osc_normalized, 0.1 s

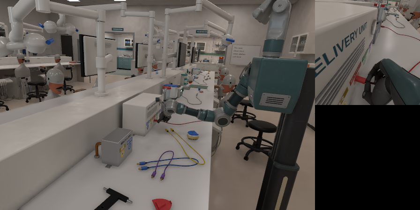R 609 -273 899, 50 0 -86, -1 -100 0, 0, tips 17 38 105, 19 55 108, 7 45 63, -10 43 56, -22 42 51. Base. Camera 278 960 1385, 26 -93 -27, -96 -28 6

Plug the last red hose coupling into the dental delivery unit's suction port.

[0.000, 0.003, -0.011, 0.000, 0.000, 0.000, 0.99, 0.000, 0.000, 0.000, 0.000, 0.000, 0.000, 0.000, 0.000, 0.000, 0.000, 0.000, 0.000, 0.000, 0.000, 0.000, 0.000, 0.000, 0.000]
